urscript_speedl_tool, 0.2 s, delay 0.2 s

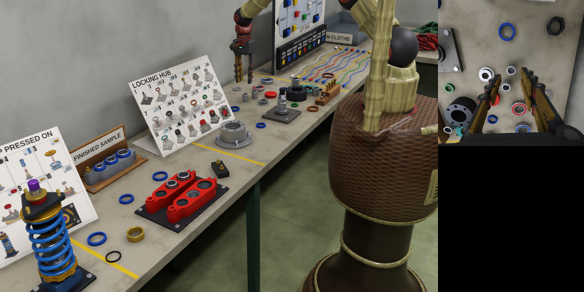R 87 681 1894, 0 100 -2, -81 1 58, 43. Base. Camera 799, -2 48 88, 100 5 0

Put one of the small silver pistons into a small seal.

speedl(in_tool([0.003, -0.002, 0.025, 0.00, 0.00, 0.00]), a=5)
rq_move(173)
set_base([0.000, 0.000, 0.00])
